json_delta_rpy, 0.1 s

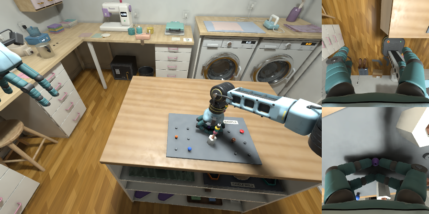R 529 -179 3, -14 4 -99, -26 -97 0, 11, tips 19 -13 108, 19 14 108, -19 6 108, -19 -7 108. L 375 381 323, 0 0 -100, 0 -100 0, 112, tips 19 66 131, 19 -66 131, -19 -66 131, -19 66 131. Base. Camera 134 8 562, 69 6 -72, 9 -100 0

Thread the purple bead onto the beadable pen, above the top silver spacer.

{"right": {"position": {"x": 0.0, "y": -0.1, "z": 4.9}, "grip": 0.00}}
